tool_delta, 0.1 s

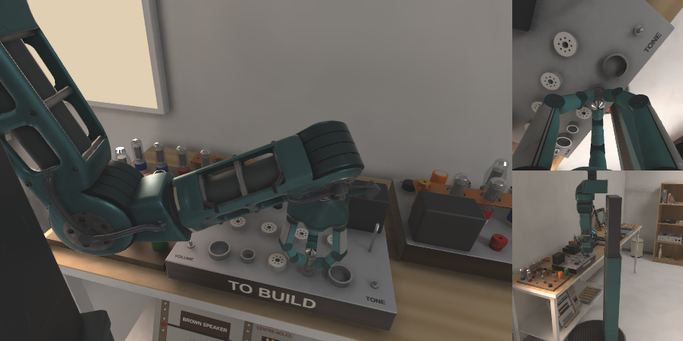R 102 395 371, 1 100 0, -23 1 -97, 14, tips 0 -15 152, 14 8 152, -13 8 152. Base. Camera 497, 1 52 85, 100 -2 0

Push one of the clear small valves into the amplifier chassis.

R499501512500499500486t500515492i480488487m521488487 B500500500
